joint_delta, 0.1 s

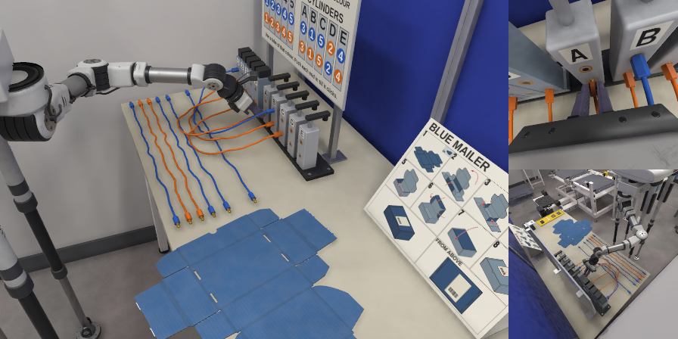R joints -70 78 91 94 125 53 -35, 887 217 65, 68 5 -73, 6 -100 -1, 14. Torso joints 650. Base. Camera 447 -969 847, 26 73 -63, 94 -33 0

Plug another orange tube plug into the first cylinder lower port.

R512499497482504491503486 B500500500
